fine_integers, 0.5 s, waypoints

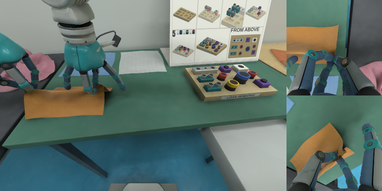R 392 135 830, 0 7 -100, -100 -5 0, 0, tips 0 1 119, 76 0 122, 0 14 120, -75 0 122. L 374 300 847, 1 3 -100, -77 64 2, 0, tips 0 2 124, 11 0 115, 0 -5 123, -7 0 123. Base. Head 0 46. Camera 157 0 1038, 70 0 -72, 0 -100 0
39225,13525,83048,-22438,21250,823,0,0,108,11935,7568,0,12190,0,1358,11959,-7501,0,12187,37380,30004,84719,-13241,28263,410,0,0,175,12437,1097,0,11534,0,-525,12346,-688,0,12285,0,0,0,2,8012

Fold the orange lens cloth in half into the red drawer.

39514,13529,86211,-22441,21257,824,0,0,1697,10645,7531,0,12207,0,-1129,10261,-7510,0,12179,37414,30017,87207,-13244,28264,405,0,0,-2539,10291,-12,0,10858,0,2776,9326,2557,0,9448,2,0,0,-16,8014
